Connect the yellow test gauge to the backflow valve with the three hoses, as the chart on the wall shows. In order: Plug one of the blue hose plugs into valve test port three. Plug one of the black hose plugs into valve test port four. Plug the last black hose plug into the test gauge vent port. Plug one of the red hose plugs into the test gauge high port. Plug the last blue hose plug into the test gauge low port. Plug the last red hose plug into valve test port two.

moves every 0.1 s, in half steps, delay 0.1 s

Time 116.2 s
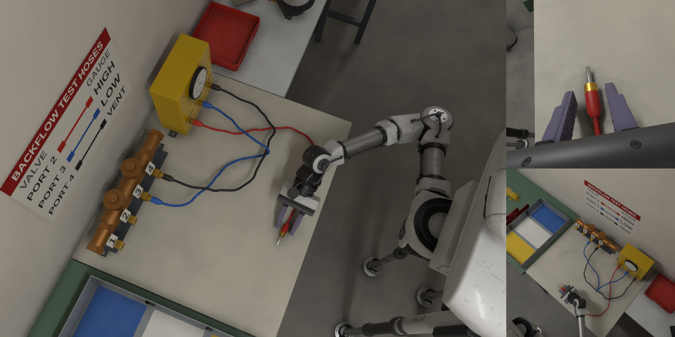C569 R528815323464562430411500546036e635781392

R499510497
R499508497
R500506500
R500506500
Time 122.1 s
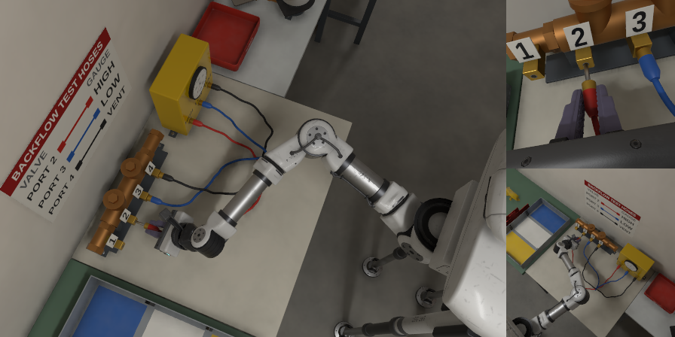C569 R433799323427561531539500592016e542745364

R497500501
hold
hold
R495500503
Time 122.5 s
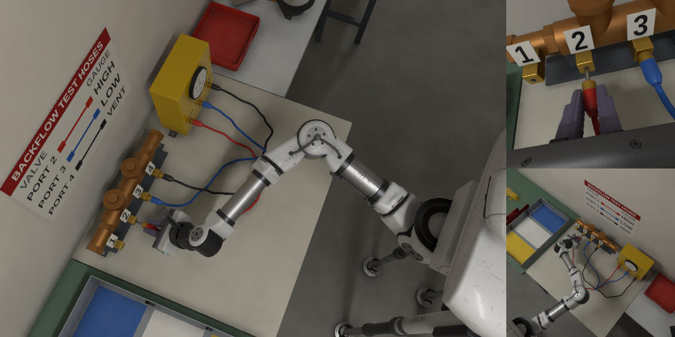C569 R432799324427561531539500592016e542746364

R487500506
R483500507
R480500508
R478500510500500500500
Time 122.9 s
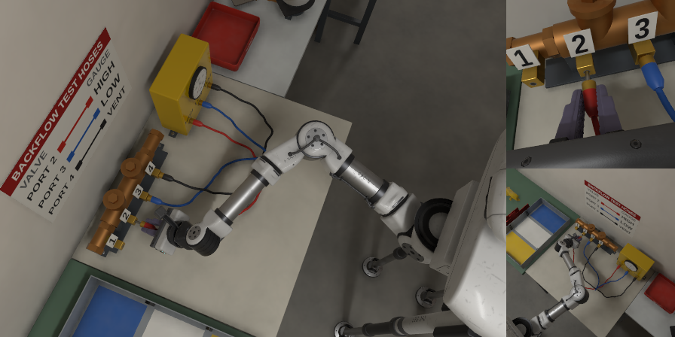C569 R430799325427561531539500592016e541746363

R478500510
R473500512
R468500515
R463500517e489502488
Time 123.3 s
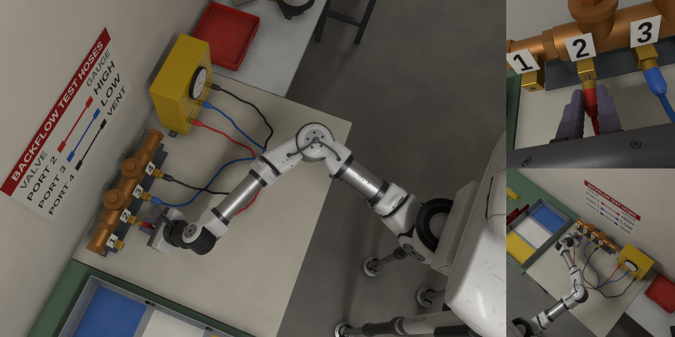C569 R429799325428563531539500592016e540747362

R463500517
hold
hold
R485500508
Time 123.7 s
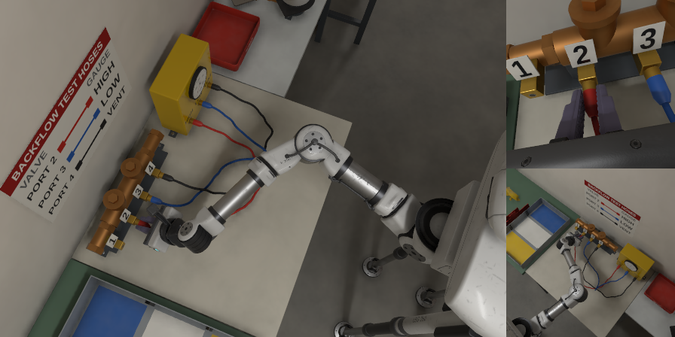C569 R427799326429563531539499592016e540746361

R494500504
R499500502
R502500501
hold
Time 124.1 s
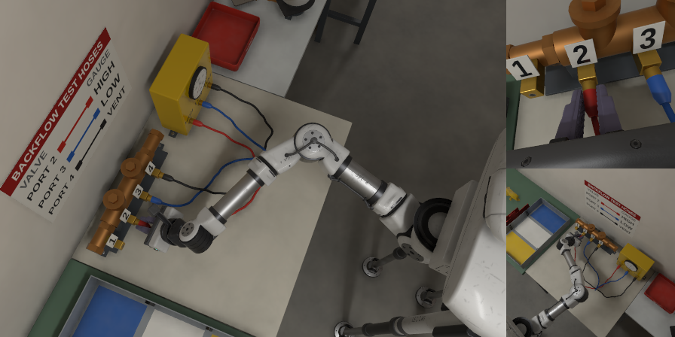C569 R427799326427561531539500592016e540746362

hold
hold
hold
R502498501500502500520
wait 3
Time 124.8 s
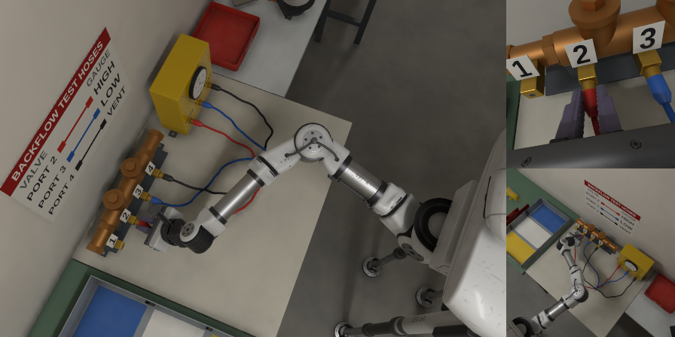C569 R427799326427561531539500592024e540746362

R501500498500500500500
hold
R511488499
R530462499
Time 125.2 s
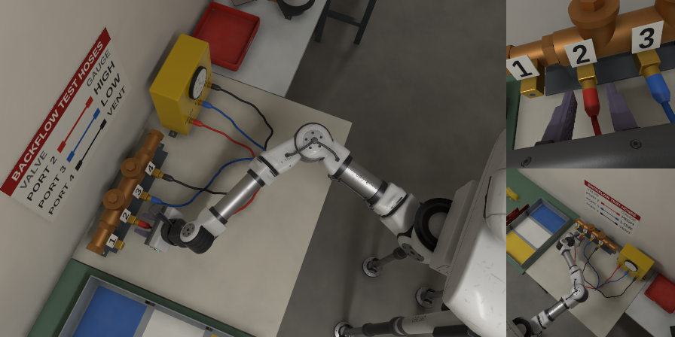C569 R428799326427561531539500592036e541746362

R549442505501500503500
R564436516
R572440530501500503524e562448541
R573444540501500504500e571470552
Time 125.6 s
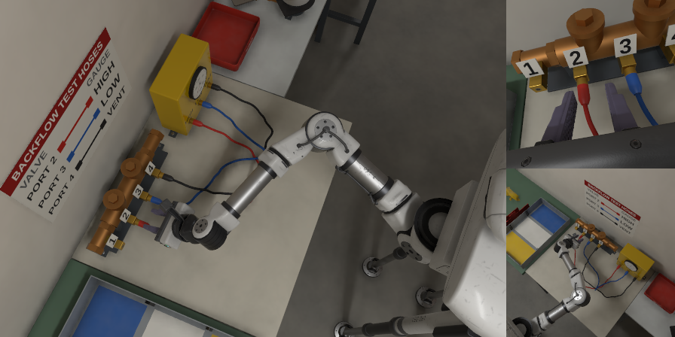C569 R439787328426560531539500592036e551736370

R573450547503500505500e574496558
R573454553503500505500
R575456556503500505500
R574456558503500505500e586510551
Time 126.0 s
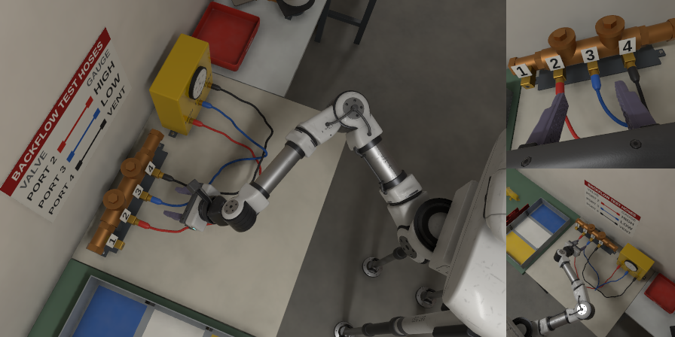C569 R455776338424556532539500592060e569733381

R574458558503500505500e589522550
R571460559503500505500
R571458554503500505500
R568460551501500504500
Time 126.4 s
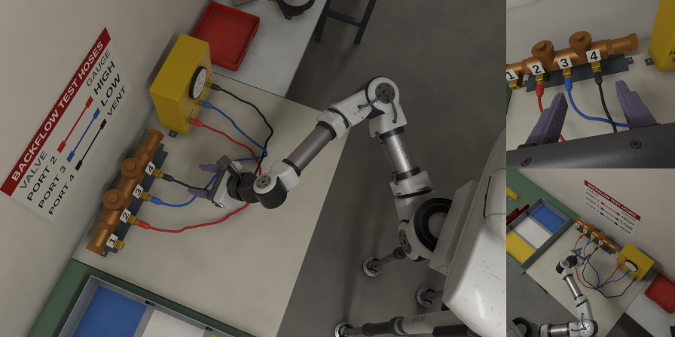C569 R471767350422553533539500592060e589735390

R559466546501500504500
R548472539
R534482526501502503500
R515492511
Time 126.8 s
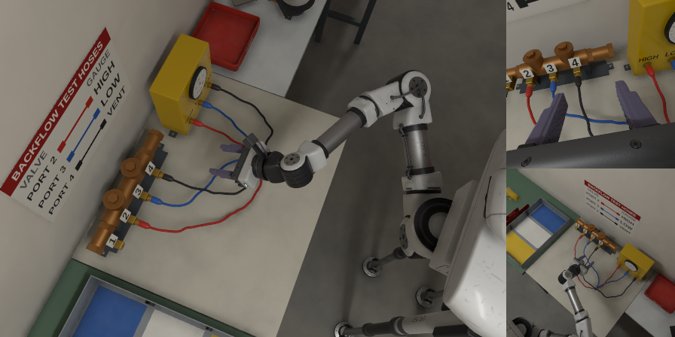C569 R483760360420550533539500592060e604736393

hold
hold
hold
hold
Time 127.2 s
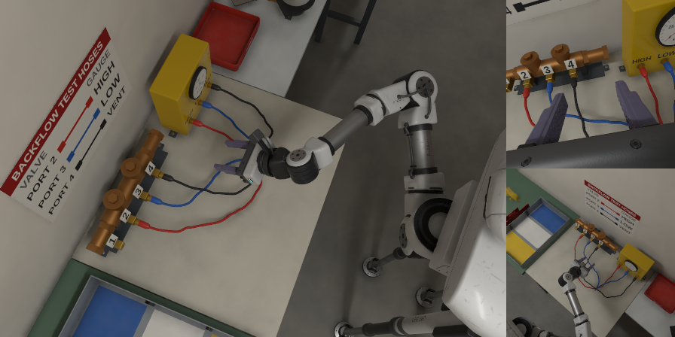C569 R484759360420550534539500592060e605736393

hold
hold
hold
hold
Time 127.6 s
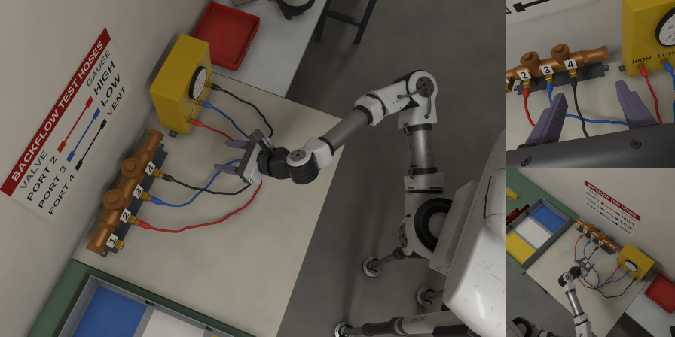C569 R484760360420550534539500592060e605736393

hold
hold
hold
hold
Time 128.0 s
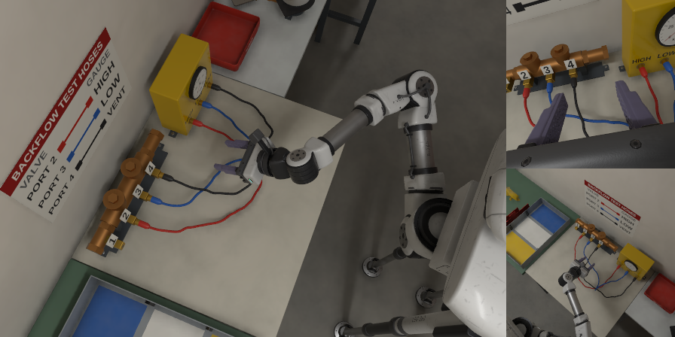C569 R484759360420550534539500592060e605736393

done
